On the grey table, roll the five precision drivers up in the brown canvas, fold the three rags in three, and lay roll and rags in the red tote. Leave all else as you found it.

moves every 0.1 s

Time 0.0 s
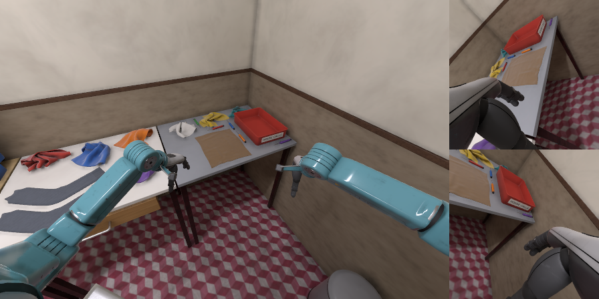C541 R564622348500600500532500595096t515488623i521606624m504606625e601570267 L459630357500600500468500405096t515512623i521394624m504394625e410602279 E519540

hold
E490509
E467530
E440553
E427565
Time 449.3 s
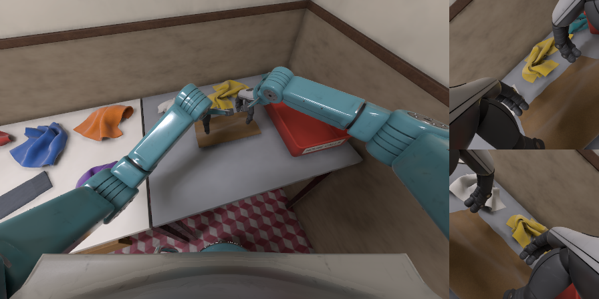C558 R521622364495600498461500592055t515512624i521581625m504582625e587567295 L486622352506600501520500402053t515487625i521419626m504419626e439596278 E500557

R502506490502499502500t500499500i500501500m500501500 L505505490503501500500t500502500i500499500m500498500
R502507491t500495500i500506500m500505500 L504506491502500500500t500506500i500495500m500495500
R502507492t500498500i500501500m500502500 L502507493t500503500i500499500m500498500
R502509493t500495500i500505500m500505500 L502509494t500506500i500494500m500495500
R502511494i500502500m500502500 L502511494t500505500i500494500m500495500
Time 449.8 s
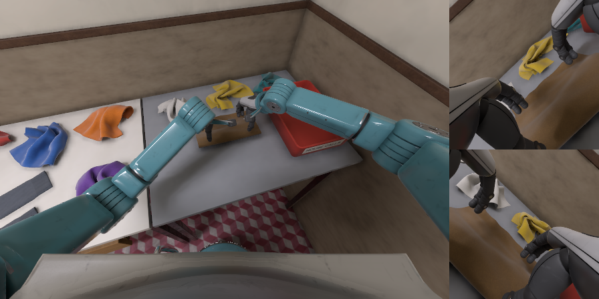C558 R522626360493600499460498592065t515507624i521587625m504587625e591570292 L488626348506600504520502402065t515493625i521413626m504413626e439599274 E500557

R501512495t500495500i500505500m500505500 L501512495
R501512497501500500500t500493500i500506500m500506500 L500513497
R501512499i500506500 L500513499
R501513499500500500500 L501513499
R500512499 L501512499
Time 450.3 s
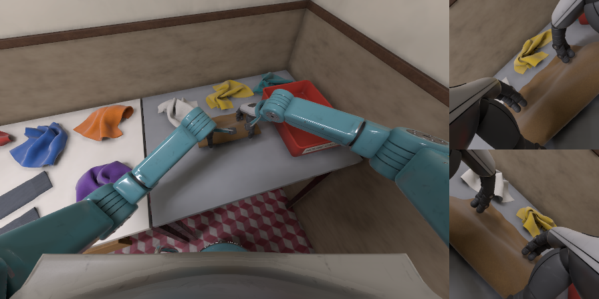C558 R522632359493600500460497592078t515500624i521593625m504593625e591574290 L488632347506600503520502402072t515496625i521410626m504410626e439601271 E500557

R500511500 L500511499
R499509500 L500508500
R499507500 L500507500
R500505500 L500505500
L500502500
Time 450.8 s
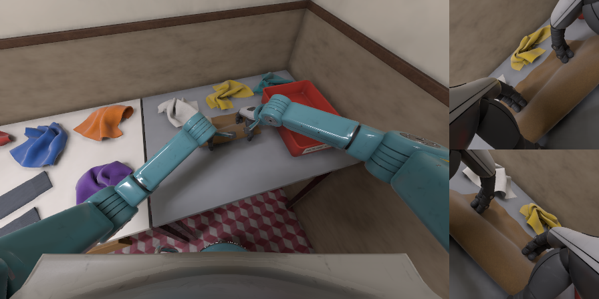C558 R522636358493600500460498592079t515499624i521594625m504594625e590575290 L488636347506600503520502402072t515496625i521410626m504410626e439601270 E500557

hold
Rt500502500i500499500 Lt500498500i500502500m500502500
R501500500t501506501i500497501m500498500 Li500501500m500501500
Rt500501500i500499500m500499500 Lt500494500i500503500m500503500
Ri500499500 Lt500501500i500499500m500501500
R500500499t500500499i500499500m500498500 Lt500497500i500502500m500502500
Rt500503500 Lt500500499m500502500
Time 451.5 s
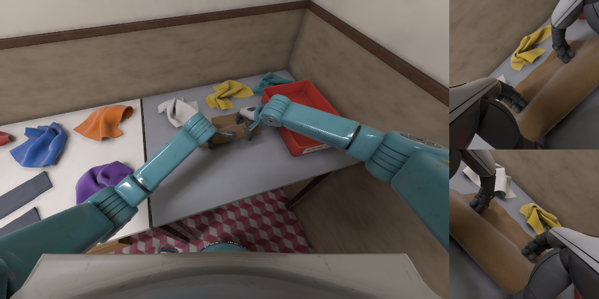C558 R522637358493600500460497592076t515501624i521592626m504592625e590575290 L488636347506600503520502402067t515494625i521411626m504412626e439601270 E500557

Rt500508500i500496500m500497500 L500500499t500499500i500501500m500501500
Rt500503500i500500499m500499500 Lt500494500i500503500m500503500
Rt500498500i500499500 Lt500499500i500499500m500501500
Rt500498500i500499500m500499500
Lt500501500i500499500
R500500499i500499500 Lt500496500i500503500m500502500
